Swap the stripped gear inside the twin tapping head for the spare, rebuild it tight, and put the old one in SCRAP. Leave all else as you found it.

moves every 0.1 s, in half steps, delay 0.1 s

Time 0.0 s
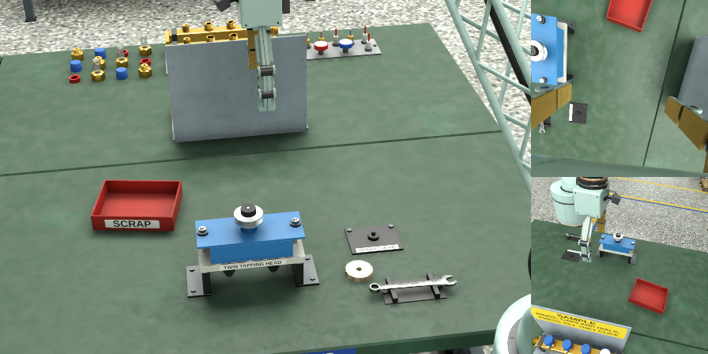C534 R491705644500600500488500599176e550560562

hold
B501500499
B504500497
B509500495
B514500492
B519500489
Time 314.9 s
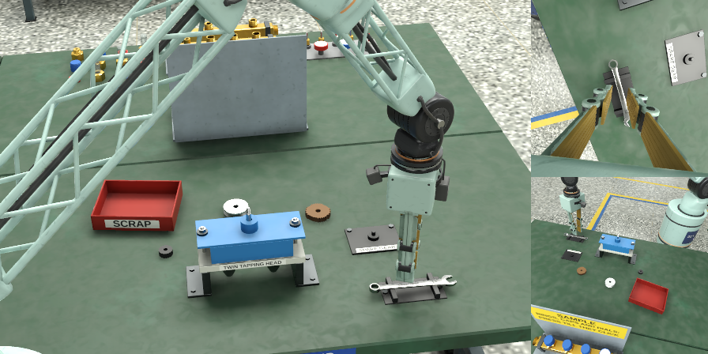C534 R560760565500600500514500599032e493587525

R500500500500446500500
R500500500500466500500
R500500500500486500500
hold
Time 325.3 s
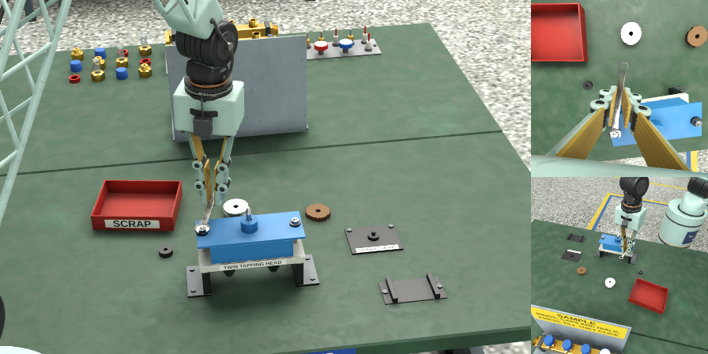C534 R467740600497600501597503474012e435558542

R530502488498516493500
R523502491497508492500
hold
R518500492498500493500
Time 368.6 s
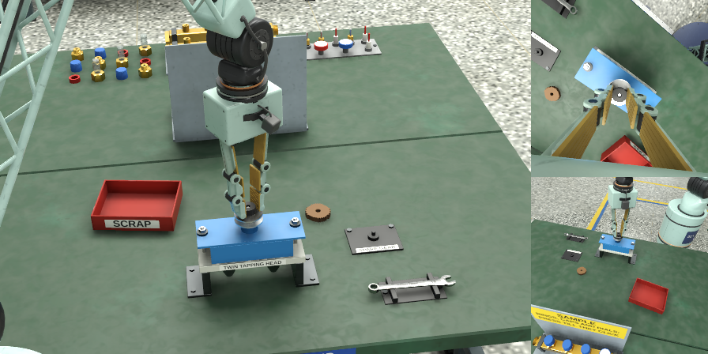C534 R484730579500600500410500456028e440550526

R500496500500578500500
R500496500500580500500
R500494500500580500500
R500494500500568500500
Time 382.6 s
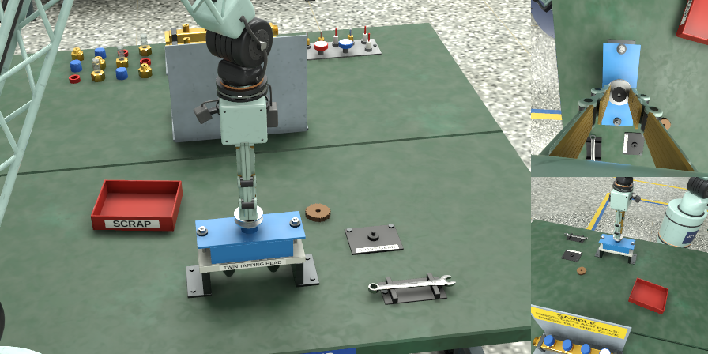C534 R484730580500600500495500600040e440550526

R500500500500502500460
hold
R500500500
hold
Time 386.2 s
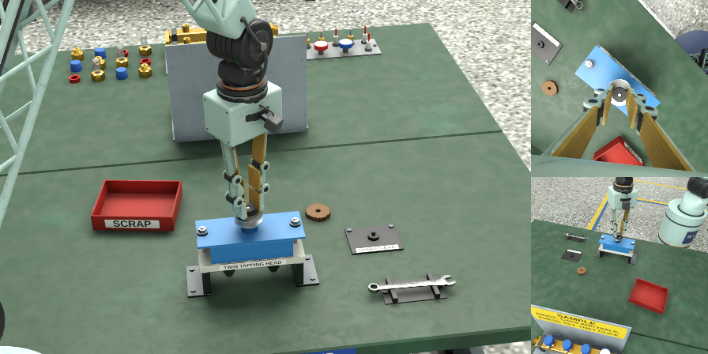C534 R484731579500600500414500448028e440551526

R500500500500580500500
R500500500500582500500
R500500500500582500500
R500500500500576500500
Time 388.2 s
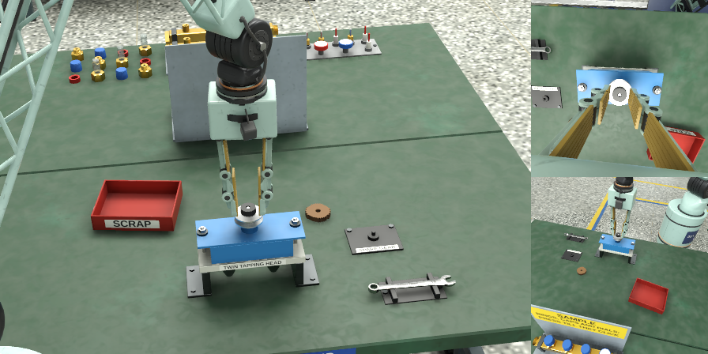C534 R484731580500600500402500482040e440550526

R498500499500420500500
R500500500500420500500
R500500500498420499500
R500500500498420499500
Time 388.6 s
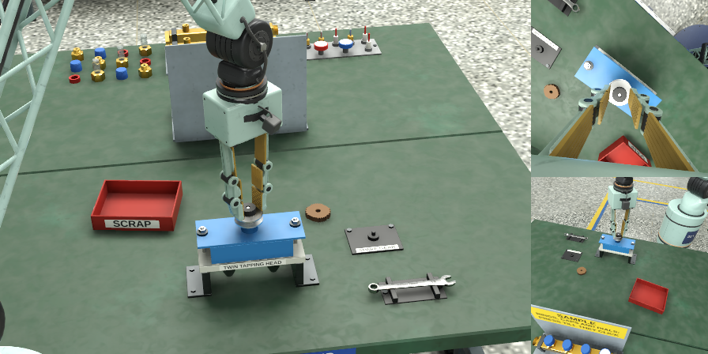C534 R484731579500600500430500429039e440550526

R500500500500420500500
R500500500500418500500
R500500500500420500500
R500500500500420500500
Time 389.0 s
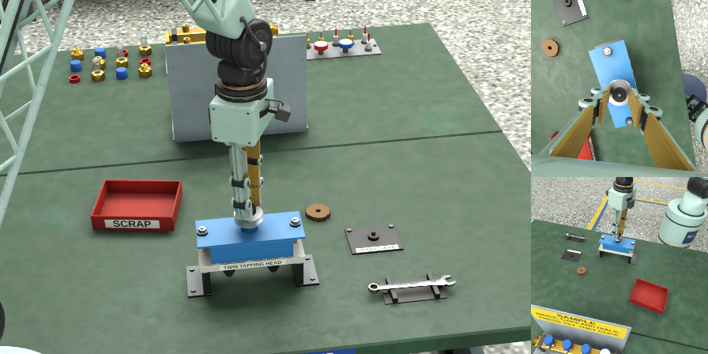C534 R484731580500600500485500401040e440550526

R501500498500420500500
R500500500500420500500
R499500502500420500500
R500500500500420500500
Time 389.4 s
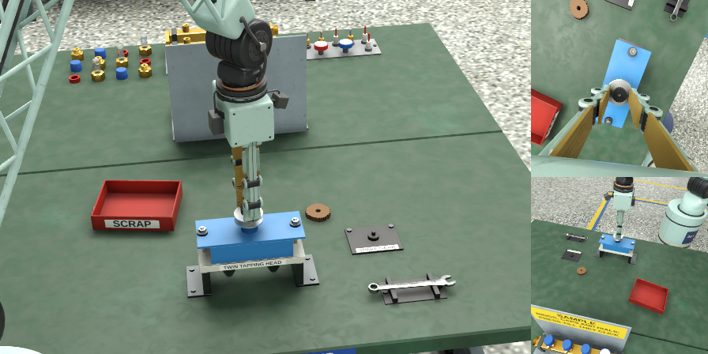C534 R484731580500600500545500410039e440550526

R500500500500420500500
R500500500500420500500
R500500500500420500500
R500500500500420500500
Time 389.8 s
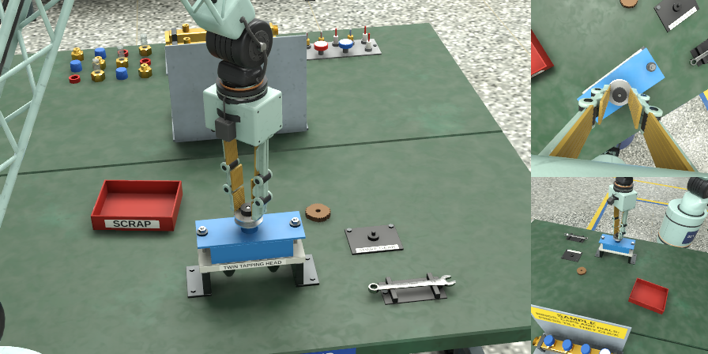C534 R484731580500600500588500453039e440550526

R500500500500420500500
R500500500500420500500
R500500500500420500500
R500500500500420500500
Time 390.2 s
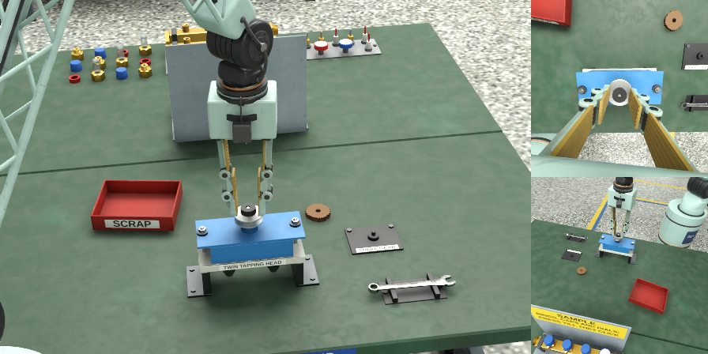C534 R484731580500600500599500513039e440550526

R500500500500420500500
R500500500500420500500
R500500500500420500500
R500500500501420498500
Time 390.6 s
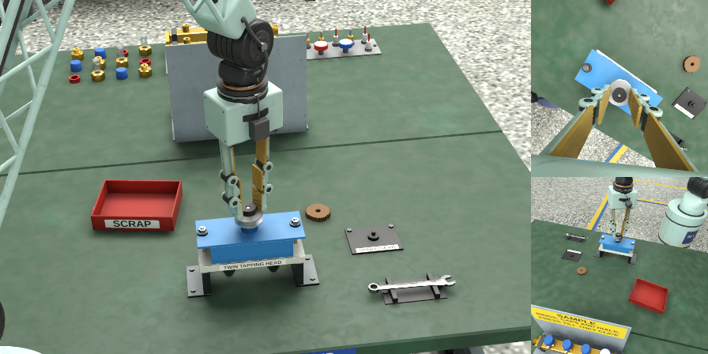C534 R484731580499600500574500567039e440551526

R500500500501418498500
R500500500500420500500
R500500500500424500500
R500500500500440500500
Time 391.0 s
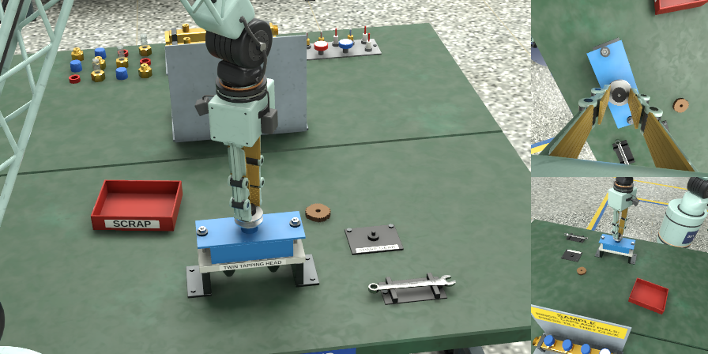C534 R484731580500600500521500598040e440550526

R500498500500460500500
R500500500500480500500
hold
hold
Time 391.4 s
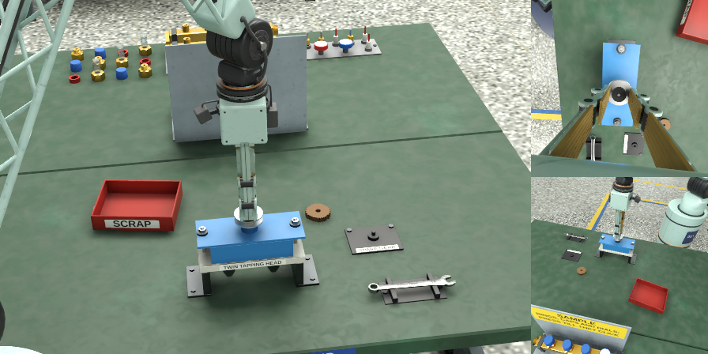C534 R484731580500600500495500600040e440550526

R500500500500502500461
hold
hold
hold
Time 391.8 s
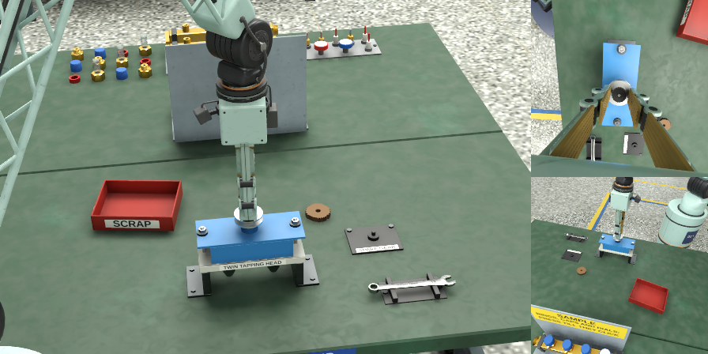C534 R484731579500600500496500600029e440550526

hold
hold
R502500501500508500500
R502500501500536500500
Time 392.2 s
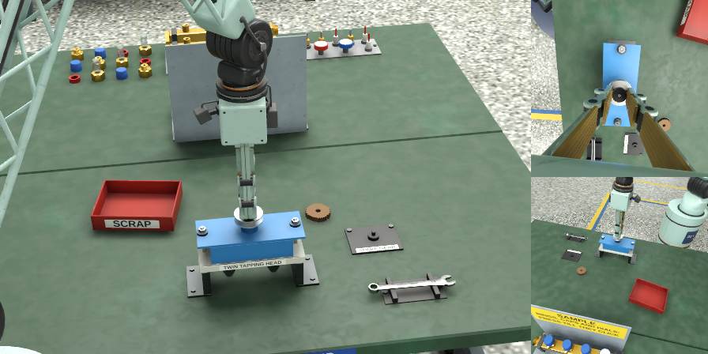C534 R484731579500600500497500600028e440550526

R502500501500566500500
R502500501500580500500
R500500500500582500500
R500500500500580500500
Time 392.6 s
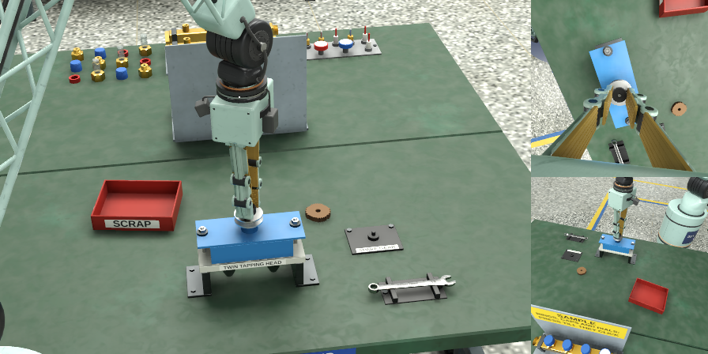C534 R484731579500600500544500590028e440550526

R500500500500580500500
R500500500500580500500
R500500500500580500500
R500500500500582500500
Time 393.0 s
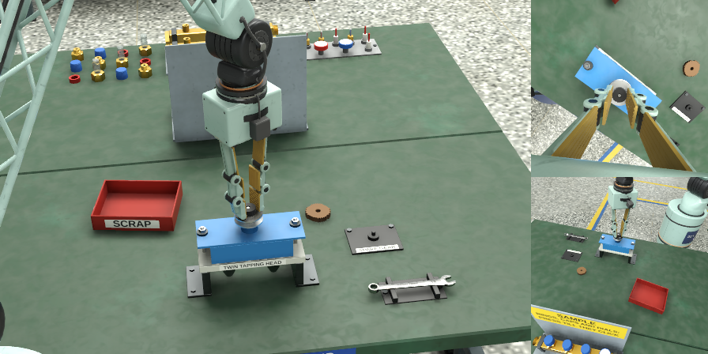C534 R484731580500600500588500547028e440550526

R500500500500580500500
R500500500500580500500
R500500500500580500500
R500500500500582500500
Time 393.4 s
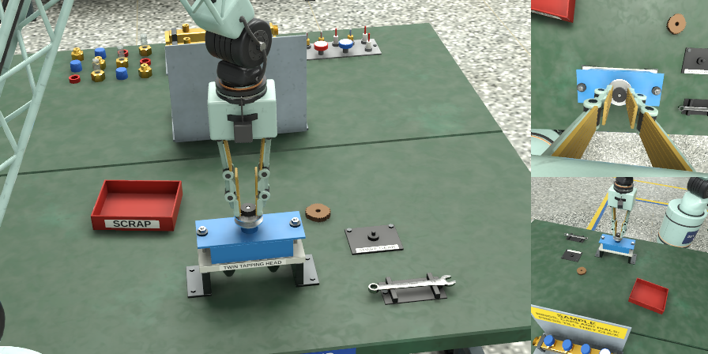C534 R484731580500600500599500488028e440550526

R500500500500582500500
R500500500502580501500
R500500500500580500500
R500500500500580500500
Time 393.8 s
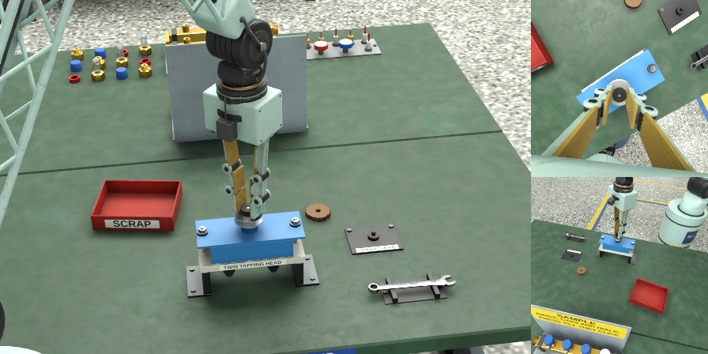C534 R484731579500600500573500432028e440550526

R500500500502580501500
R500500500500580500500
R500500500500580500500
R500500500502580501500
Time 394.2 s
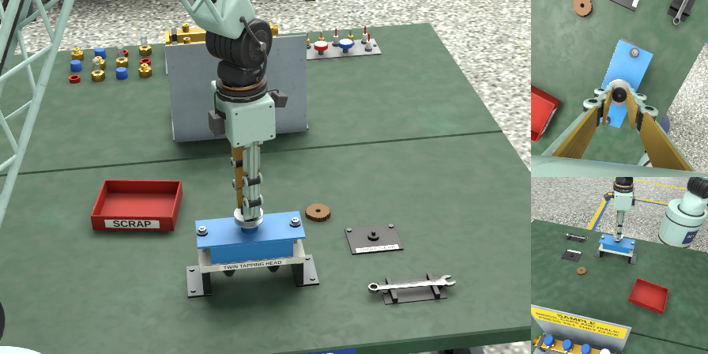C534 R484731579500600500521500402028e440550526

R500500500500582500500
R499500502500580500500
R499500502502580501500
R499500502500580500500
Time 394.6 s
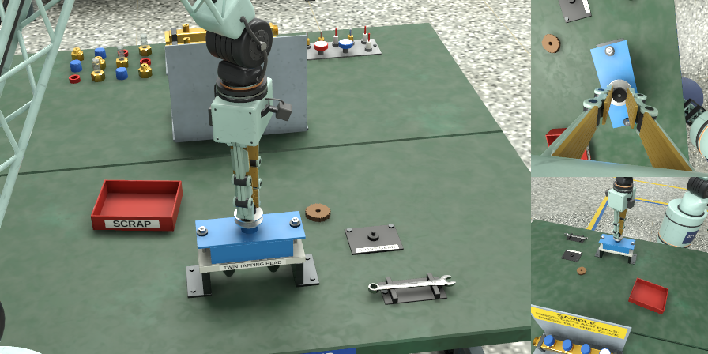C534 R484731579500600500461500408028e440551526

R499500502500582500500
R499500502502582501500
R499500502502582501500
R499500502500580500500
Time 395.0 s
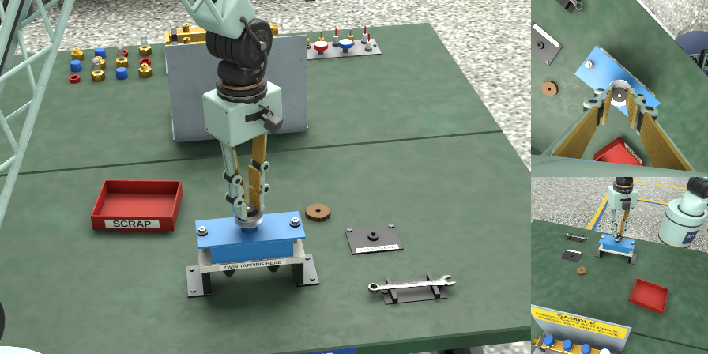C534 R484731579500600500414500448028e440551526

R499500502500580500500
R499500502502580501500
R499500502503580499500
R499500502500576500500
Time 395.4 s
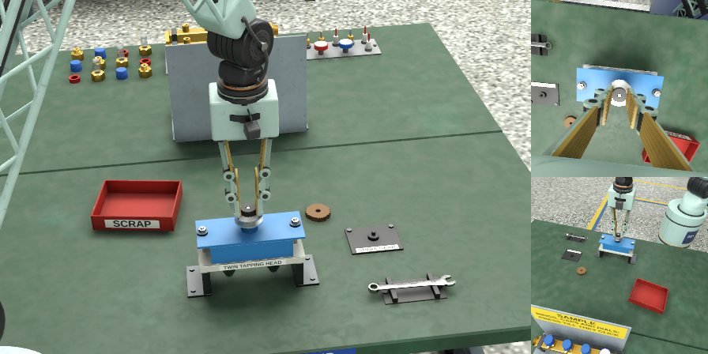C534 R484731579500600500400500507028e440551526

R499500502500560500500
R499500502501542498500
R499500502503520499500
R501500503500506500500
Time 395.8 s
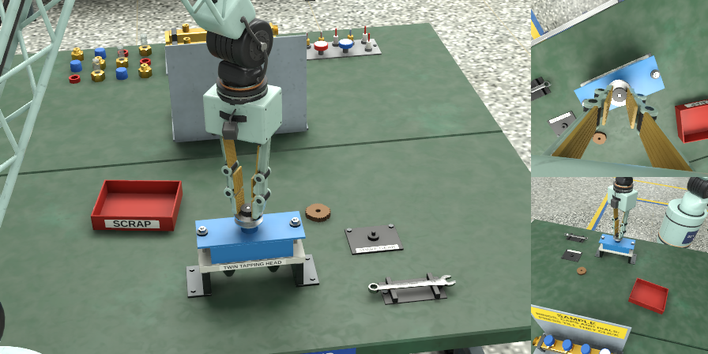C534 R484731579500600500411500546028e440551526

hold
hold
R499500502503498499511
hold
